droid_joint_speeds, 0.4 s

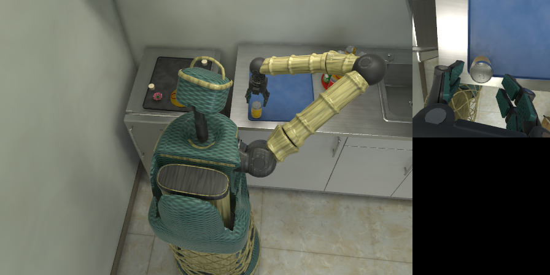R joints 138 45 46 137 -70 -64 80, 495 -158 134, 0 0 -100, -11 -99 0, 72. Torso joints 654. Base. Camera -691 -262 1602, 52 18 -83, 21 -98 -8

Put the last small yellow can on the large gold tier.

[-0.13, -0.05, -0.09, 0.02, -0.20, 0.13, 0.10, 0.36, -0.005, 0.000, 0.000, 0.000]
